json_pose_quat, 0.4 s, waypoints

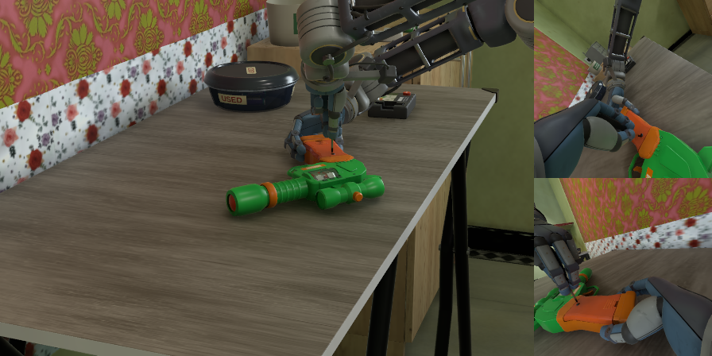R 861 -171 22, -26 85 -45, 96 29 0, 43, tips 13 9 105, 20 65 105, 6 65 106, -9 36 47. L 828 -102 75, 1 -14 -99, -17 98 -14, 0, tips 13 -37 103, 20 -46 105, 5 -45 105, -8 -35 48. Camera 664 1171 446, 19 -93 -33, -98 -20 -2
{"right": {"position": [0.861, -0.171, 0.022], "rotation": [0.420, -0.507, -0.685, -0.312], "gripper": 0.043, "thumb": [0.013, 0.009, 0.105], "index": [0.020, 0.065, 0.105], "middle": [0.006, 0.065, 0.106], "ring": [-0.009, 0.036, 0.047]}, "left": {"position": [0.828, -0.102, 0.075], "rotation": [0.001, 0.085, -0.994, 0.068], "gripper": 0.000, "thumb": [0.013, -0.037, 0.103], "index": [0.020, -0.046, 0.105], "middle": [0.005, -0.045, 0.105], "ring": [-0.008, -0.035, 0.048]}}

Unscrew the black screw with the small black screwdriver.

{"right": {"gripper": 0.028, "thumb": [0.014, 0.026, 0.103], "index": [0.020, 0.056, 0.104], "middle": [0.006, 0.057, 0.104]}, "left": {"position": [0.827, -0.102, 0.069], "rotation": [0.002, 0.085, -0.994, 0.069], "thumb": [0.014, -0.043, 0.101], "index": [0.019, -0.043, 0.104], "middle": [0.005, -0.042, 0.103], "ring": [-0.008, -0.036, 0.047]}}
